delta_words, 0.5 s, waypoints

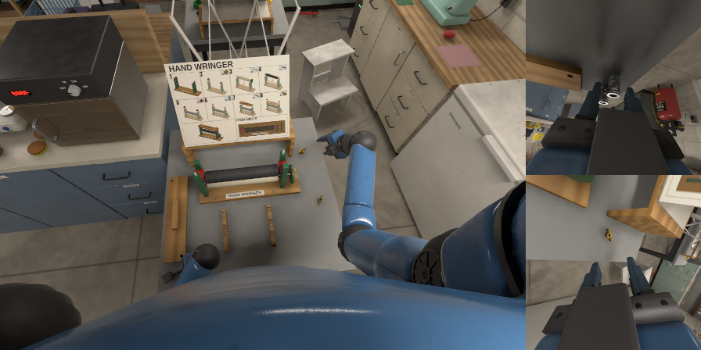R 244 774 550, -30 80 52, -51 -59 63, 49. L -274 891 78, -52 84 -16, 29 0 -96, 44. Base. Head -7 62. Camera 930, 0 88 47, 100 0 0

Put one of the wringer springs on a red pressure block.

R left 1 near 1 tipaway 0 L up 2 near 1 tipaway 0 close 26 B500500500
